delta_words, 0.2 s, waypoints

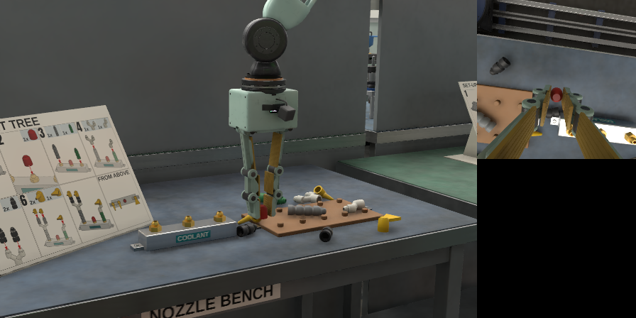R 51 376 1320, 0 100 0, -88 0 -48, 24. Base. Camera 1263, 0 21 98, 100 -1 0

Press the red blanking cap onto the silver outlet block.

R left 51 up 21 away 8 tipaway 0 close 24 B500500500
